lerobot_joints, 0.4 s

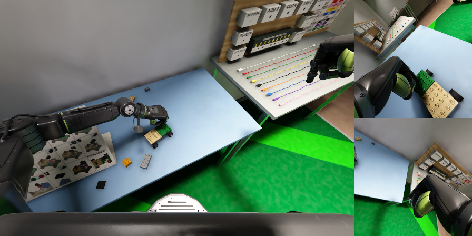R joints 74 83 -39 119 89 -89 25, 397 -358 1174, -1 0 -100, 99 17 -1, 0, tips 21 44 81, 17 48 125, 6 43 74, -10 40 66, -23 38 59. L joints 61 40 -88 90 87 -30 -30, 487 71 821, 8 -12 -99, -36 92 -14, 0, tips 21 -44 80, 17 -47 124, 6 -44 75, -10 -40 66, -22 -39 60. Torso joints 456. Base. Head 0 54. Camera 95 -1 1415, 59 0 -81, 0 -100 0
{"right_j1.pos": 74.0, "right_j2.pos": 82.9, "right_j3.pos": -39.2, "right_j4.pos": 118.8, "right_j5.pos": 89.4, "right_j6.pos": -88.7, "right_j7.pos": 25.4, "right_grip.pos": 0, "right_thumb_x.pos": 21.1, "right_thumb_y.pos": 44.0, "right_thumb_z.pos": 80.5, "right_index_x.pos": 17.5, "right_index_y.pos": 48.1, "right_index_z.pos": 124.7, "right_middle_x.pos": 6.4, "right_middle_y.pos": 43.3, "right_middle_z.pos": 74.2, "right_ring_x.pos": -9.8, "right_ring_y.pos": 40.1, "right_ring_z.pos": 66.2, "right_little_x.pos": -22.7, "right_little_y.pos": 38.3, "right_little_z.pos": 59.3, "left_j1.pos": 61.2, "left_j2.pos": 40.2, "left_j3.pos": -88.4, "left_j4.pos": 90.1, "left_j5.pos": 87.4, "left_j6.pos": -30.5, "left_j7.pos": -29.8, "left_grip.pos": 0, "left_thumb_x.pos": 20.8, "left_thumb_y.pos": -44.3, "left_thumb_z.pos": 80.3, "left_index_x.pos": 17.5, "left_index_y.pos": -46.7, "left_index_z.pos": 123.7, "left_middle_x.pos": 6.1, "left_middle_y.pos": -43.5, "left_middle_z.pos": 74.6, "left_ring_x.pos": -10.1, "left_ring_y.pos": -40.2, "left_ring_z.pos": 66.1, "left_little_x.pos": -21.9, "left_little_y.pos": -38.8, "left_little_z.pos": 59.7, "t1.pos": 455.6, "forward.pos": 0.0, "left.pos": 0.0, "turn_left.pos": 0.0, "pan.pos": 0.0, "tilt.pos": 54.0}

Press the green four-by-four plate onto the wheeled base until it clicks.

{"right_j1.pos": 73.8, "right_j2.pos": 83.0, "right_j3.pos": -39.3, "right_j4.pos": 118.8, "right_j5.pos": 89.3, "right_j6.pos": -88.4, "right_j7.pos": 25.4, "right_grip.pos": 0, "right_thumb_x.pos": 21.0, "right_thumb_y.pos": 43.9, "right_thumb_z.pos": 80.8, "right_index_x.pos": 17.4, "right_index_y.pos": 48.4, "right_index_z.pos": 124.8, "right_middle_x.pos": 6.4, "right_middle_y.pos": 43.3, "right_middle_z.pos": 74.1, "right_ring_x.pos": -9.8, "right_ring_y.pos": 40.1, "right_ring_z.pos": 66.1, "right_little_x.pos": -22.7, "right_little_y.pos": 38.4, "right_little_z.pos": 59.2, "left_j1.pos": 41.5, "left_j2.pos": 43.5, "left_j3.pos": -72.0, "left_j4.pos": 102.3, "left_j5.pos": 40.0, "left_j6.pos": -28.3, "left_j7.pos": 18.5, "left_grip.pos": 0, "left_thumb_x.pos": 20.9, "left_thumb_y.pos": -44.5, "left_thumb_z.pos": 79.9, "left_index_x.pos": 17.3, "left_index_y.pos": -48.1, "left_index_z.pos": 124.2, "left_middle_x.pos": 6.0, "left_middle_y.pos": -43.2, "left_middle_z.pos": 74.9, "left_ring_x.pos": -10.2, "left_ring_y.pos": -39.9, "left_ring_z.pos": 66.4, "left_little_x.pos": -22.0, "left_little_y.pos": -38.4, "left_little_z.pos": 59.8, "t1.pos": 456.5, "forward.pos": 0.0, "left.pos": 0.1, "turn_left.pos": 0.0, "pan.pos": 0.1, "tilt.pos": 54.0}
